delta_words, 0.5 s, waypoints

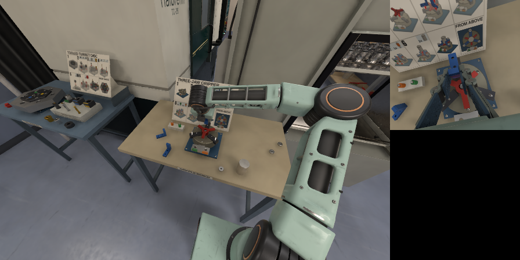R 63 481 541, 18 82 54, 95 0 -30, 21. Base. Head 17 47. Camera 660, 0 73 69, 100 0 0

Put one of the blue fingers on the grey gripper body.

R right 6 down 11 away 2 tipaway 0 close 20 B500500500
